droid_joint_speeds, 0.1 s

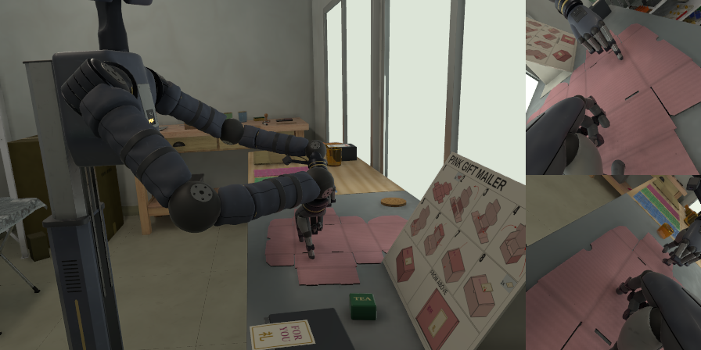R joints 41 30 -52 81 80 -70 -64, 508 -97 14, 2 0 -100, -8 100 0, 66, tips 12 -9 124, 14 102 125, 6 43 74, -10 40 67, -21 39 60. L joints 53 29 -62 56 102 -68 -82, 584 155 15, -1 -9 -100, 1 100 -9, 29, tips 16 -17 107, 16 -78 107, 6 -43 74, -10 -40 66, -21 -39 60. Torso joints 740. Base. Camera 380 -1100 442, 3 97 -22, 100 -4 -6

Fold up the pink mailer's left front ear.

[0.00, 0.01, 0.00, 0.01, 0.00, 0.00, 0.00, 0.47, 0.000, 0.000, 0.000, 0.012, -0.003, 0.002, 0.000, 0.000, 0.000, 0.000, 0.000, 0.000, 0.000, 0.000, 0.000, 0.00, 0.01, 0.00, 0.02, 0.00, 0.00, 0.01, 0.70, 0.000, 0.000, 0.000, 0.000, 0.000, 0.000, 0.000, 0.000, 0.000, 0.000, 0.000, 0.000, 0.000, 0.000, 0.000, 0.000, 0.000, 0.000, 0.00]
